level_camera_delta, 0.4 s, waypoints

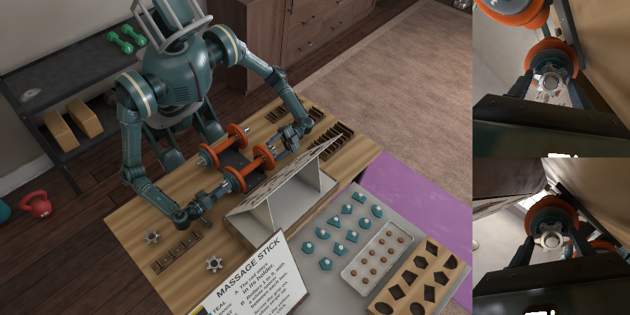R -77 1136 726, 74 1 67, -42 79 45, 68. L 123 1136 903, -74 0 -67, 41 79 -46, 68. Base. Camera 1216, -2 79 61, 100 3 0

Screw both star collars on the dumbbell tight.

R500501500470500472460 L501499500532500528460 B500500500
